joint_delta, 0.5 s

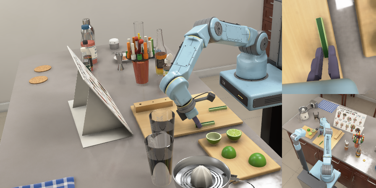R joints -30 63 19 55 -29 100 13, 511 423 31, -45 2 -89, 3 100 0, 12. Torso joints 575. Base. Camera 930 1490 714, -18 -89 -43, -97 23 -8

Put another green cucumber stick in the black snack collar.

R504496502512506486503495 B500500500
